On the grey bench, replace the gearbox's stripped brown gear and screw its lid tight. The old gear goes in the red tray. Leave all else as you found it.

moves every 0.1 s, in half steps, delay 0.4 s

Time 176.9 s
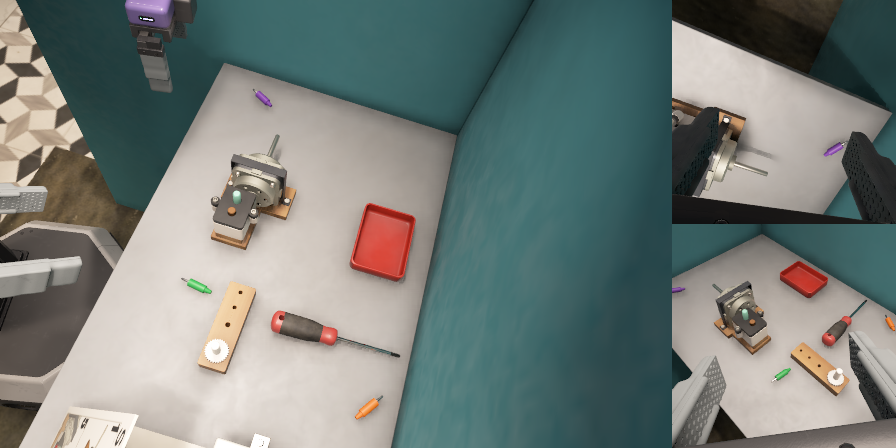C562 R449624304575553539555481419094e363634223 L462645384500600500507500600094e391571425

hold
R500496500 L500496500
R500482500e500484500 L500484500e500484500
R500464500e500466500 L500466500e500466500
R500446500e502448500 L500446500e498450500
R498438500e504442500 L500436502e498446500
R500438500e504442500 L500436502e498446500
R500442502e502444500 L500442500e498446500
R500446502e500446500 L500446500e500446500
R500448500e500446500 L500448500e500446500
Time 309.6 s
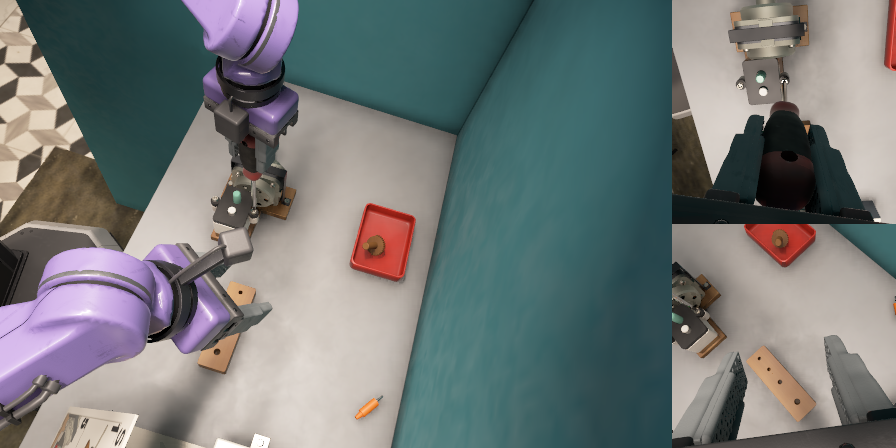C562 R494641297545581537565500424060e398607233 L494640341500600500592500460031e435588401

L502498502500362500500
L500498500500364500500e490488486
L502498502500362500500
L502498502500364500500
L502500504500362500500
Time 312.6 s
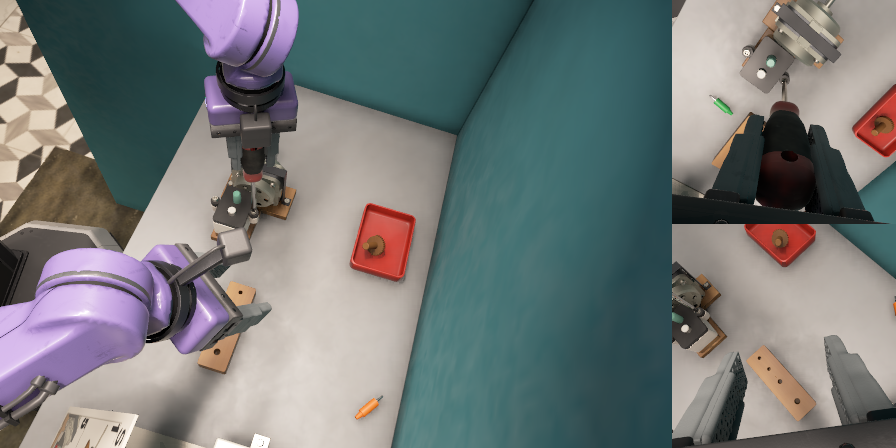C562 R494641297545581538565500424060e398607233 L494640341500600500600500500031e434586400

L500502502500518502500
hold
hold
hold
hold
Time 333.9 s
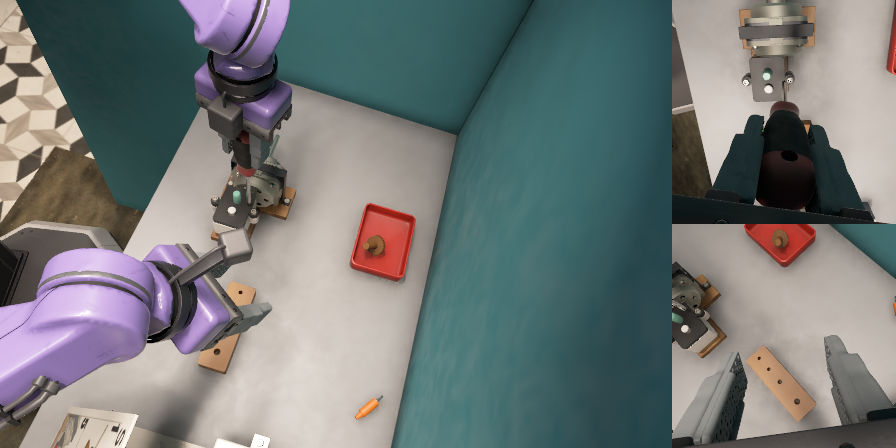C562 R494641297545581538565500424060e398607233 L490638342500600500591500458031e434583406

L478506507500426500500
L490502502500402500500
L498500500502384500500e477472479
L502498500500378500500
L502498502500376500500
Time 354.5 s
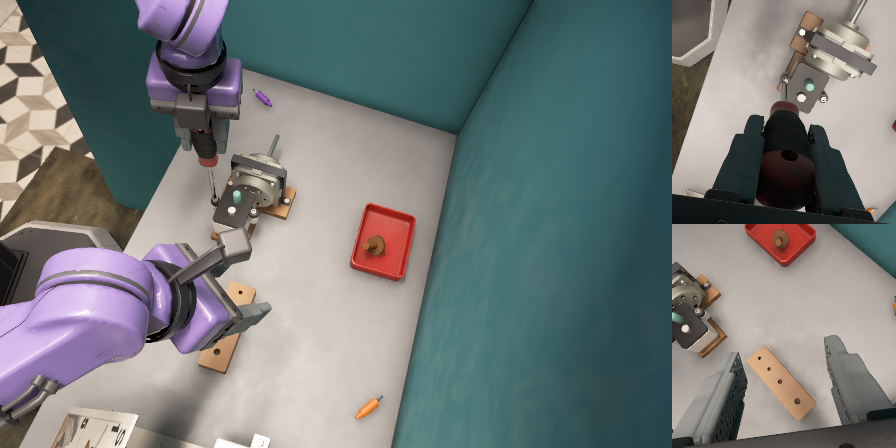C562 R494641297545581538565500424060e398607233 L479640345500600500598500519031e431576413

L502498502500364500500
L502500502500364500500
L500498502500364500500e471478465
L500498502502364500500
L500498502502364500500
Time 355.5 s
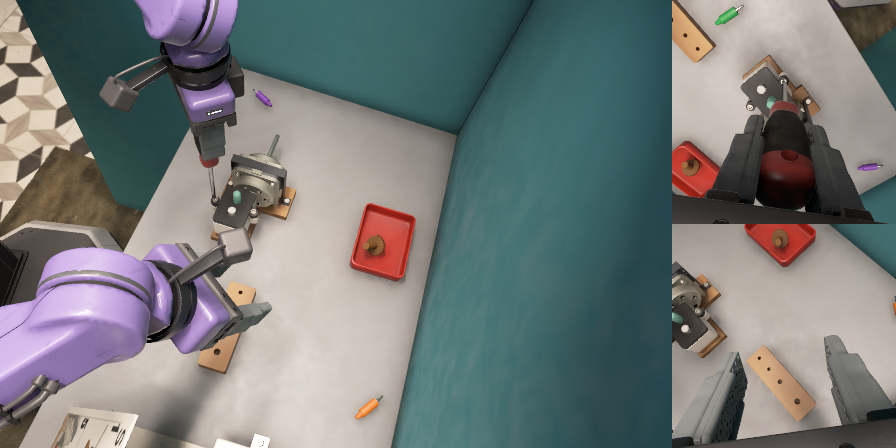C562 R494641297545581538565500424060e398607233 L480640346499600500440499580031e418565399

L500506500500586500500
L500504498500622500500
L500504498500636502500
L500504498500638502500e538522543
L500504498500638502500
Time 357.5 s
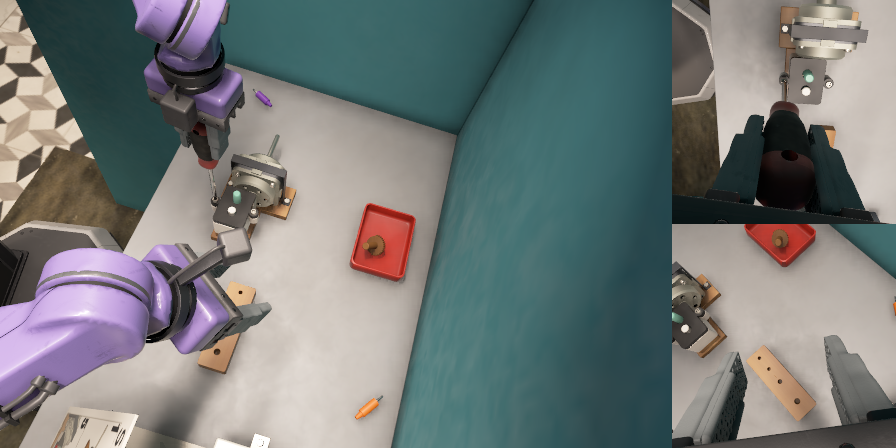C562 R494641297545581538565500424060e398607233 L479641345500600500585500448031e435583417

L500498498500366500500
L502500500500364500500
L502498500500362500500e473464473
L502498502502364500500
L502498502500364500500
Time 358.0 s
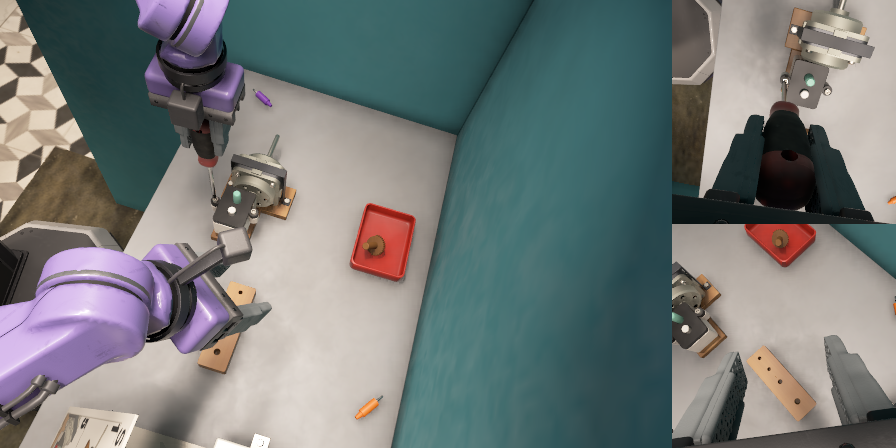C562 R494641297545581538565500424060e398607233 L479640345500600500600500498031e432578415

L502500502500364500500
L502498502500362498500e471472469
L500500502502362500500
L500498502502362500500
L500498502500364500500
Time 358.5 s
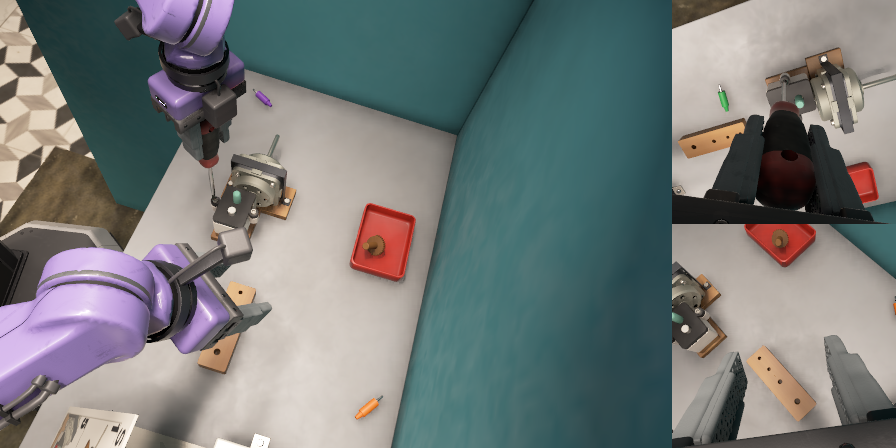C562 R494641297545581538565500424060e398607233 L479640345500600500554500584031e426570408

L500498502500364498500
L500500504500364498500e471484465
L500500504500370500500
L500504502500408500500
L500508500500460500500
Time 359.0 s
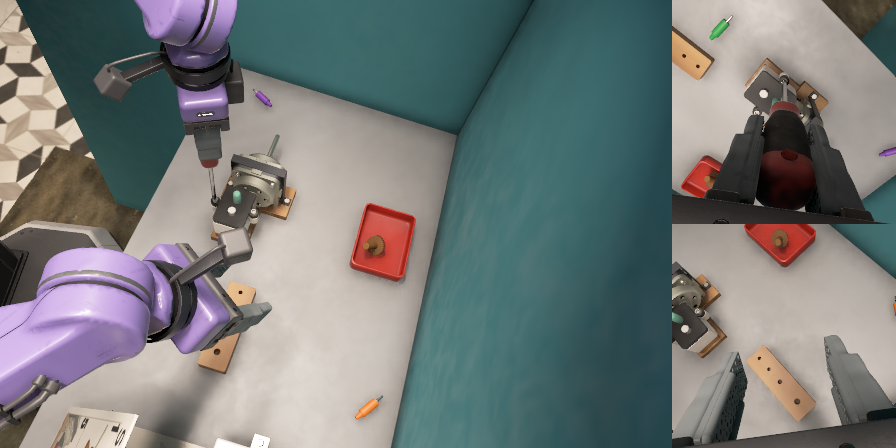C562 R494641297545581537565500424060e398607233 L480640346500600500457500590031e419565400

L500508500500530500500
L500506500500586500500
L500504500500622500500
L500504498500636500500e534516543
L500504498500638502500
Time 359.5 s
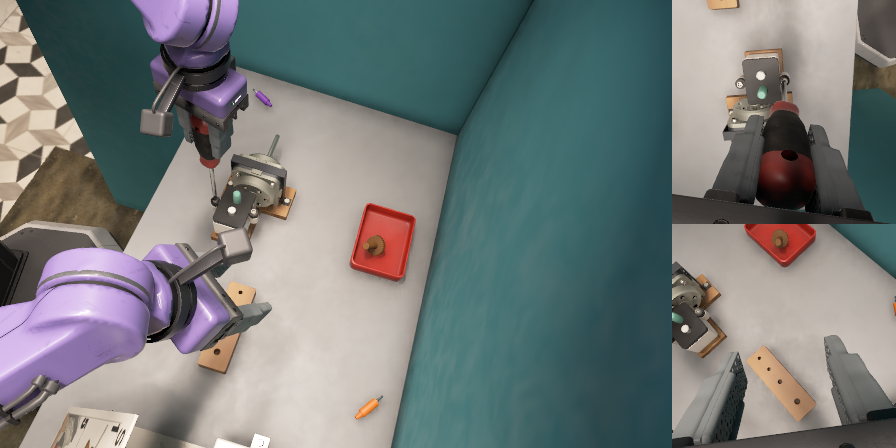C562 R494641297545581538565500424060e398607233 L480640346500600500417500555031e416564396

L500504498500638502500
L500504500498638504500
L498504500498640502500e537530541
L498504500500640502500
L496504500500640502500
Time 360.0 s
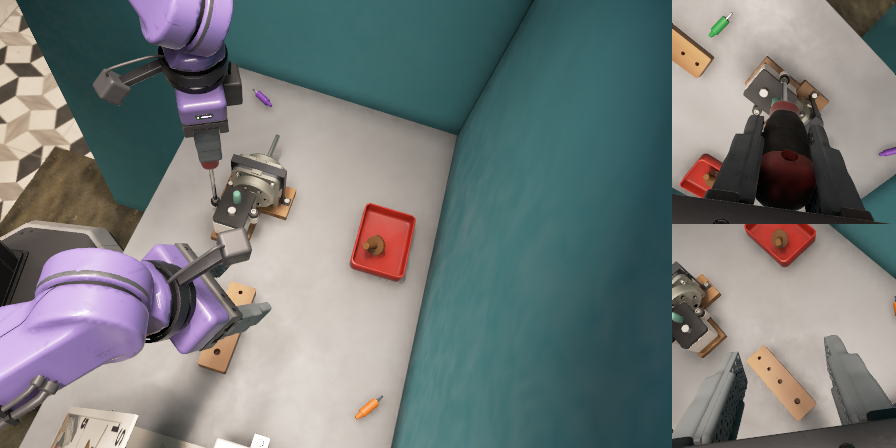C562 R494641297545581538565500424060e398607233 L480641345501600501495499600031e422567403

L498504500500638502500e535538533
L498504500500640502500
L498504502500640502500
L498504502500640502500e531544527
L498504502500638502500
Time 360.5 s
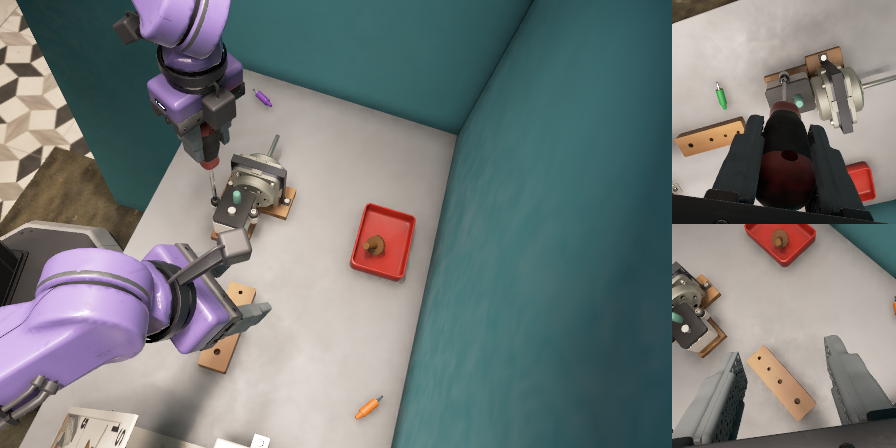C562 R494641297545581538565500424060e398607233 L479641345501600500582499557031e428573411

L498504504500630502500
L500502504500594502500
hold
hold
hold
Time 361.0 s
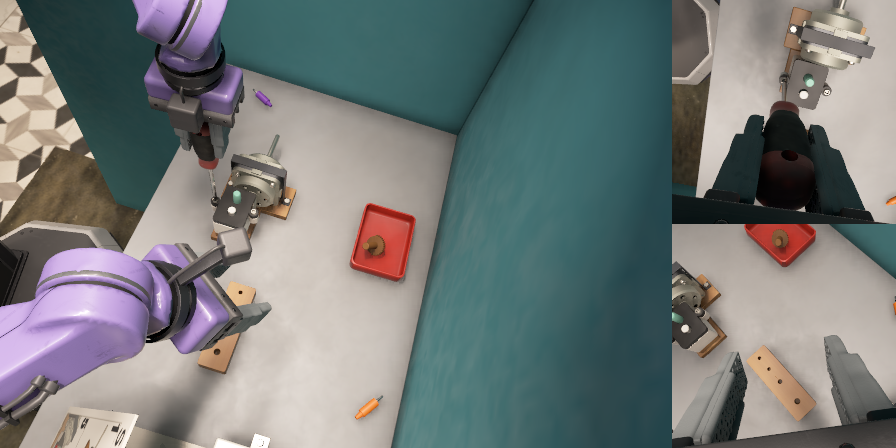C562 R494641297545581538565500424060e398607233 L479641345501600500592500461031e434581416

hold
L500498502
L500492502500494500500
L500492500502456500500e494488492
L500492500502412500500e485476485
L500496498502378500500e479466479
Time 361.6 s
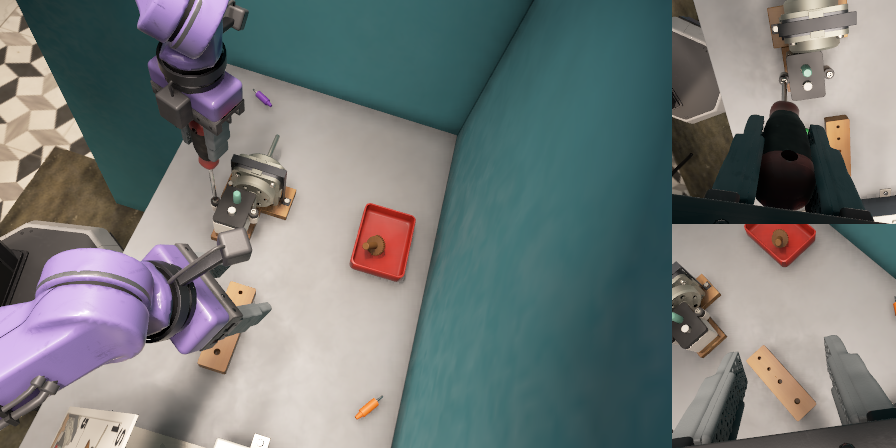C562 R494641297545581538565500424060e398607233 L479641345500600500582500442031e435583417

L500498498500366500500
L502498500500364500500
L502500500500364500500e473464475
L502498502500364500500
L502500502500364500500
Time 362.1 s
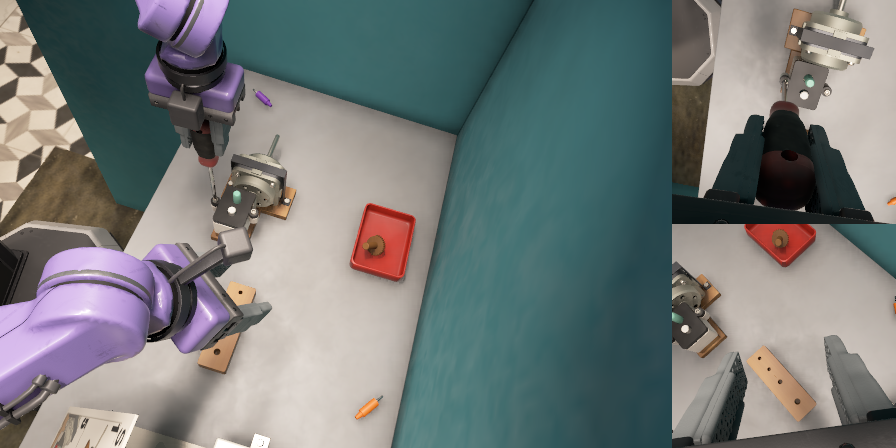C562 R494641297545581538565500424060e398607233 L479640345500600501600500499031e432578414

L502498502500362500500e469470469
L502498502500362500500
L500498502500362500500
L500498502502364498500e469478465
L500500502502364498500
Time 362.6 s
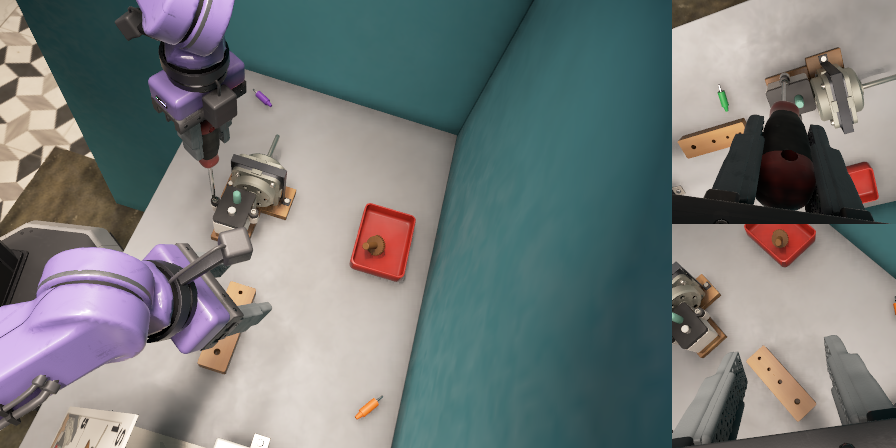C562 R494641297545581537565500424060e398607233 L479640345499600500554500584031e426570408

L500500502502364500500
L500500502500364500500
L500500502500370500500
L498504502500408498500
L498508502500458498500
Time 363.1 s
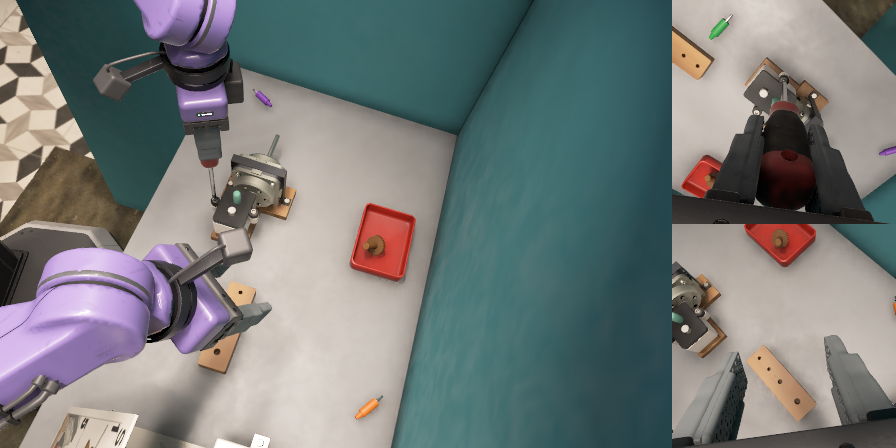C562 R494641297545581538565500424060e398607233 L480640346500600501457499590031e419566400

L500508500500530500500
L500504500500586500500e525508531
L502504498500622502500
L500504498498636502500
L500504498498640502500
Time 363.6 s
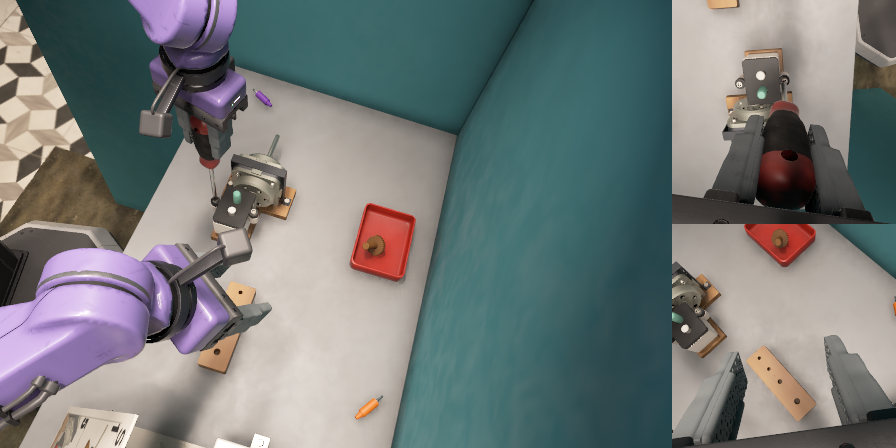C562 R494641297545581538565500424060e398607233 L479641346500600500416500555031e415564395

L498504498498640502500
L498504498500640502500e537528541
L498504498500640504500
L498504500500640504500
L498504502498640504500
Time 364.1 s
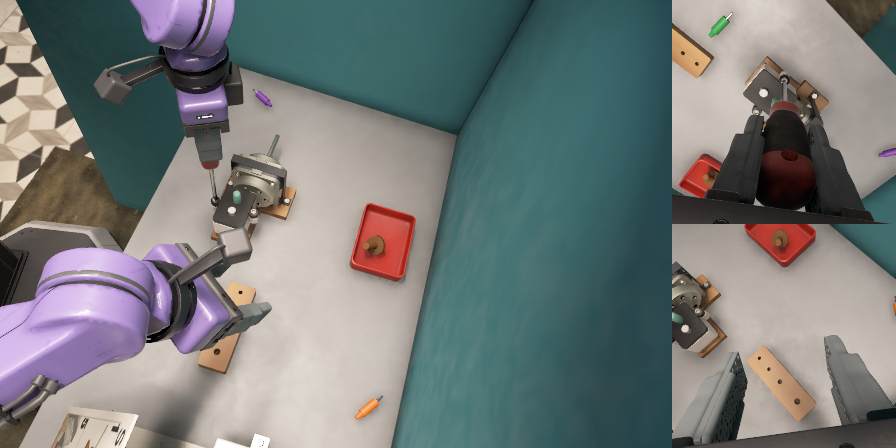C562 R494641297545581538565500424060e398607233 L480641345501600500495500600031e421567403

L498504502498640502500e533536537
L498504500500640502500
L498504500500638502500
L498504502500638502500e533544527
L498504502500640502500
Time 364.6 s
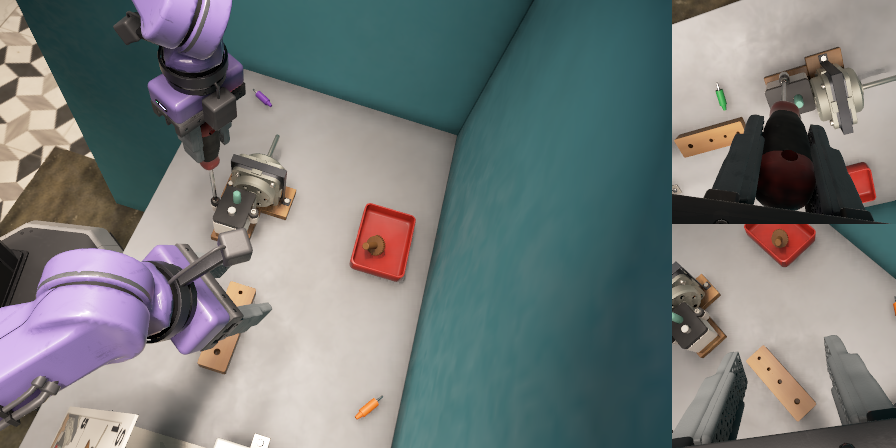C562 R494641297545581538565500424060e398607233 L479641345501600500582499557031e428573411

L498502504500632502500
L500502504500594502500
L500502504500550502500
hold
hold
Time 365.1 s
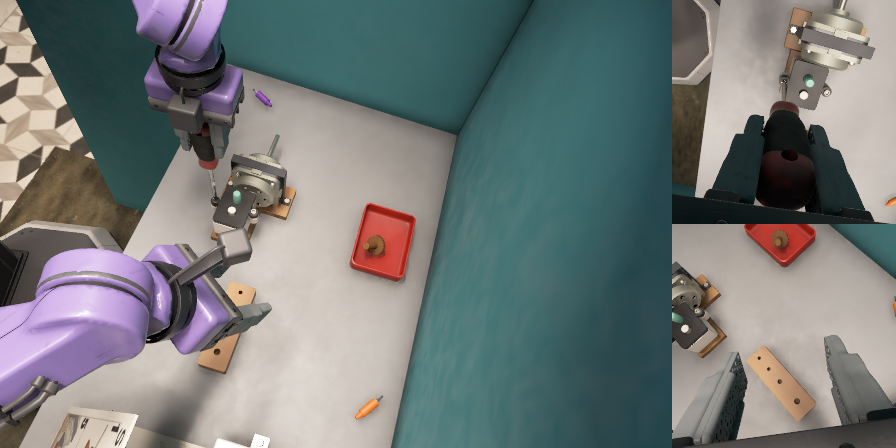C562 R494641297545581538565500424060e398607233 L479641345501600500595499470031e433579415

hold
L500498502
L500492502500496502500
L500492500500464502500e496492494
L500492500500428500500e490480488
L500496498502400500500e481472485
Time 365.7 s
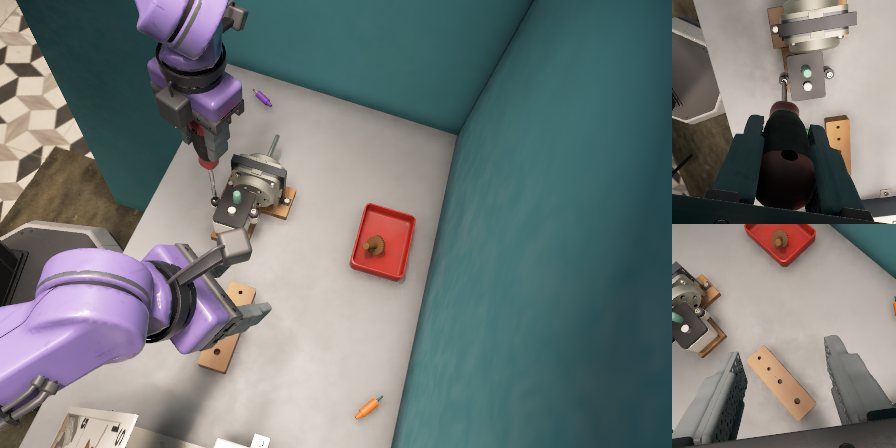C562 R494641297545581538565500424060e398607233 L479641345500600500581500442031e435583417

L500498498502390500500
L502498500500386500500
L502498500500386500500e477470481
L502498502500386500500
L500500502500388500500
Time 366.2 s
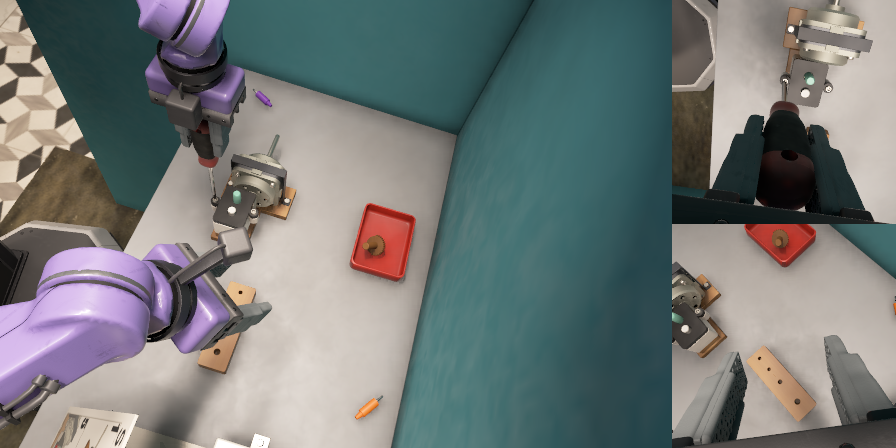C562 R494641297545581537565500424060e398607233 L479640345499600500599501488031e433578415

L502500502502388500500e477474477
L500500500502394500500
L500504500500424500500
L500510500500468498500
L500510500500532500500
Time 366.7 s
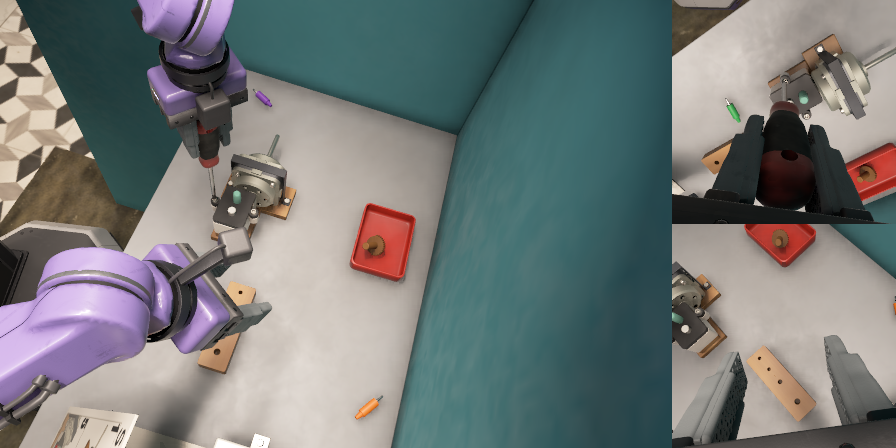C562 R494641297545581537565500424060e398607233 L479640345500600500575500566031e427572410

L498508500500586502500
L498504500500620502500e531534531
L498504502498626502500
L498504502498592502500
L500504502498550502500
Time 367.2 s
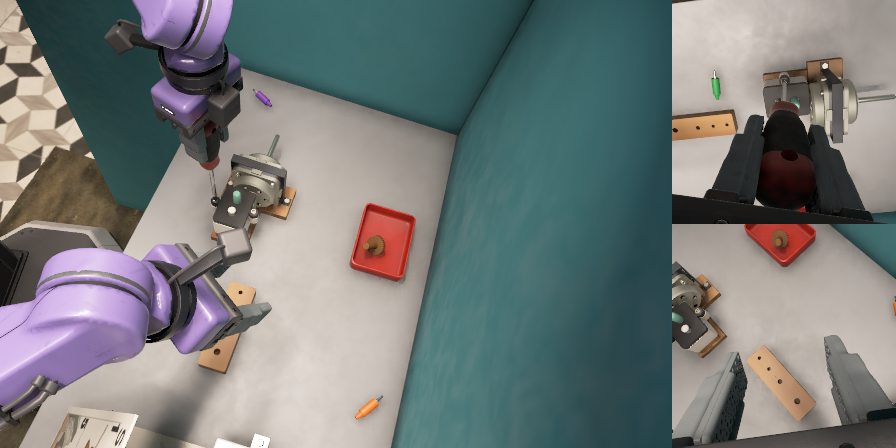C562 R494641297545581538565500424060e398607233 L479641345500600501566499575031e427571409

hold
hold
hold
L498504500500548502500
L498504500500594502500
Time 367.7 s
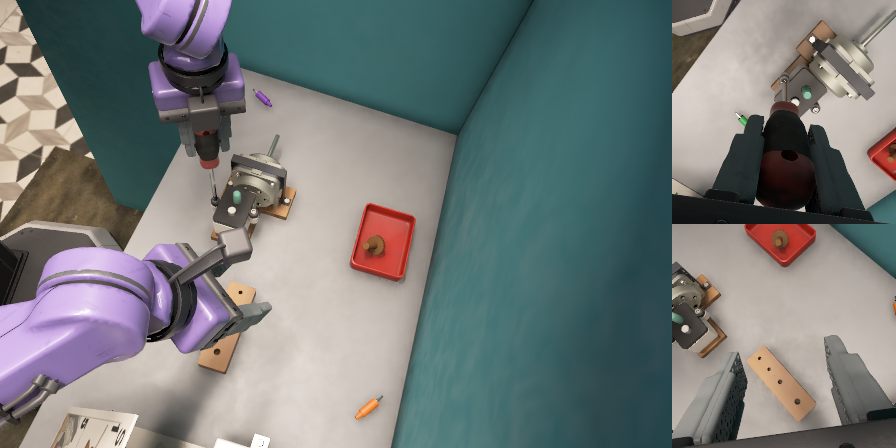C562 R494641297545581537565500424060e398607233 L479641345500600500597500526031e431576413

L498504502500630502500e527542523
L498504502500632502500
L498504504500594502500
L500504502500552502500
hold
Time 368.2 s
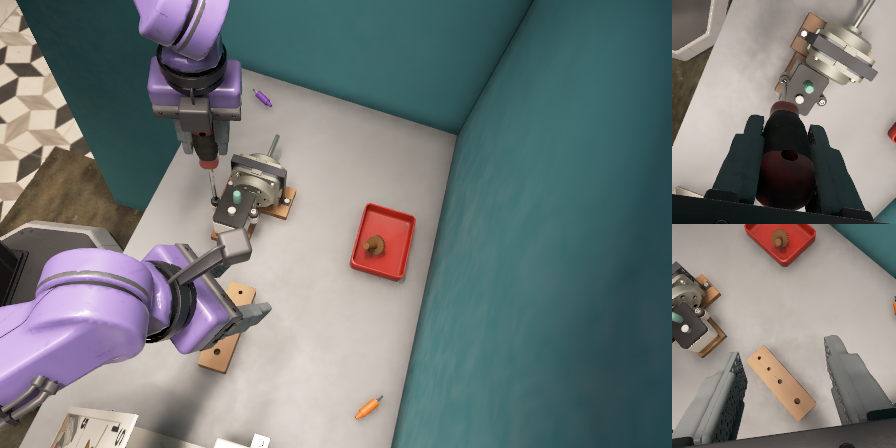C562 R494641297545581538565500424060e398607233 L479641345500600500599500485031e433578415

hold
hold
hold
L500496502500494500500
L500488502500484500500
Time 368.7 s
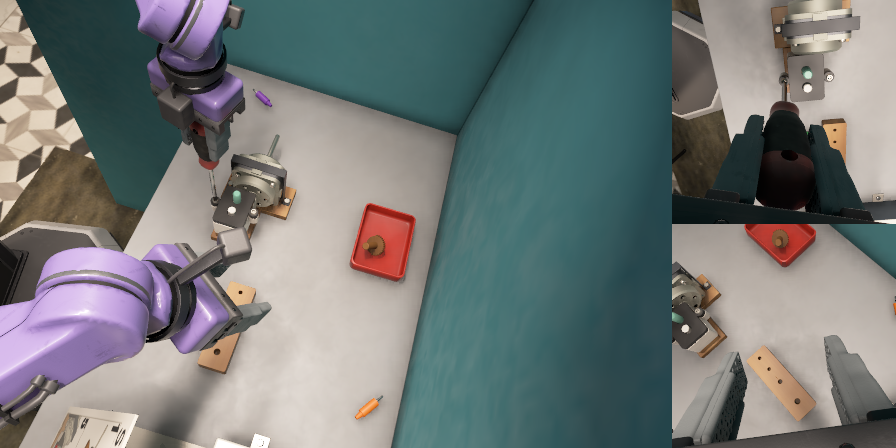C562 R494641297545581538565500424060e398607233 L479641345500600500584500446031e435582417

L508480498500470500500
L518476495500460500500
L534482487500452500500e499502460
L547488480500450500500
L559500482500450500500
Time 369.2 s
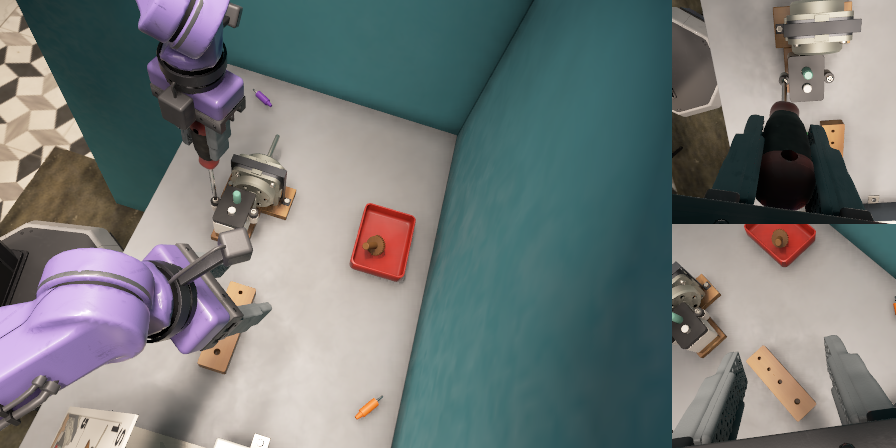C562 R494641297545581537565500424060e398607233 L479640345500600500588500453031e434581416

L562506486500450500500
L552510490500450498500
L538510493500448498500
L522506495500432498500
L510504498500414498500
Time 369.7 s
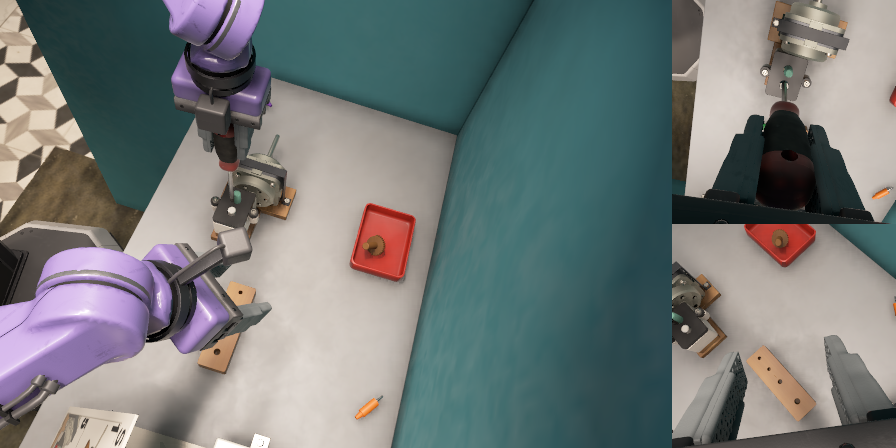C562 R494641297545581537564500424060e398607233 L489638342499600500599501487031e434584405

L504500500500398500500e494492488
L502500502500394500500
L502498502500392500500
L502500502500398500500
L500508500500428500500
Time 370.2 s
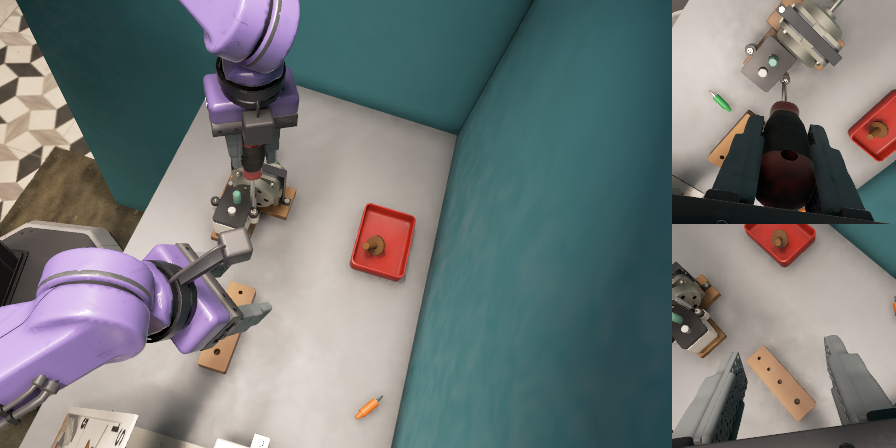C562 R494641297545581537565500424060e398607233 L494639341500600500592500540031e433585399

L500516500500470500500
L498516500500534500500
L498510500500586500500e512514514
L498506500500620500500e515520517
L498506500500626502500
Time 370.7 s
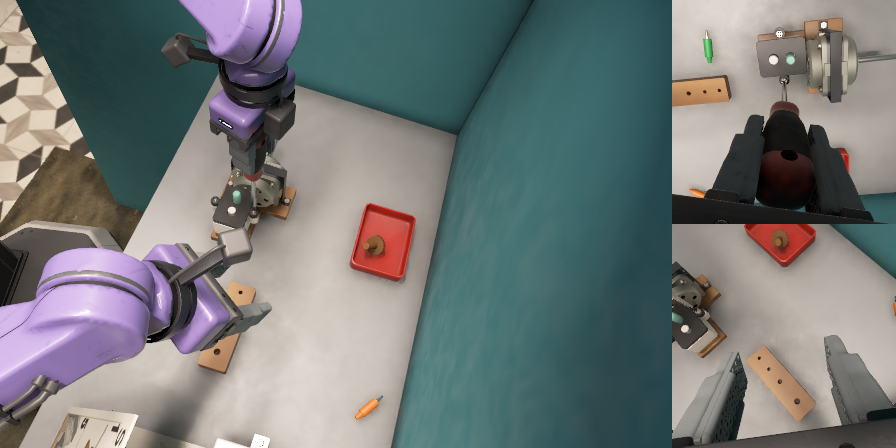C562 R494641297545581538565500424060e398607233 L494640341500600500551500586031e432583397

L500506502500592502500
L500506500500550502500
hold
hold
hold
